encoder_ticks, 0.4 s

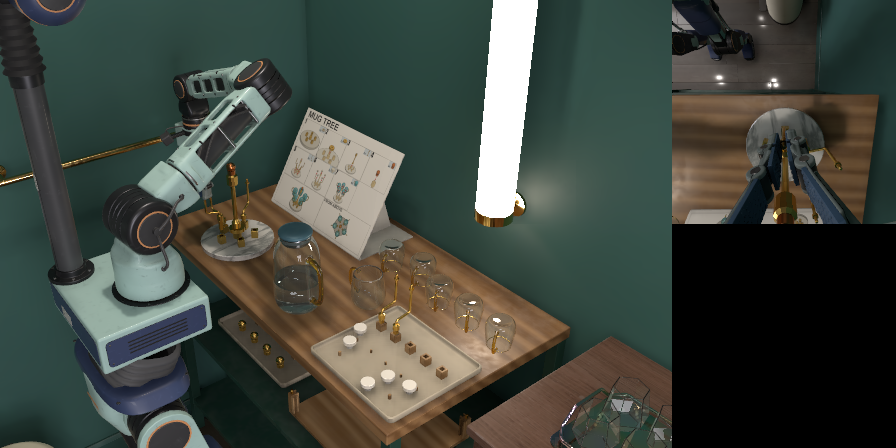R joints -5 62 74 98 -62 73 -100, 348 400 991, 0 -1 -100, -26 97 -1, 9. Torso joints 425. Base. Camera -392 -1197 1894, 51 70 -51, 80 -59 -2
1989,2748,2890,3163,1338,2873,908,9,425,0,0,2048

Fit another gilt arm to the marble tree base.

1980,2755,2873,3171,1323,2855,920,0,425,0,0,2048
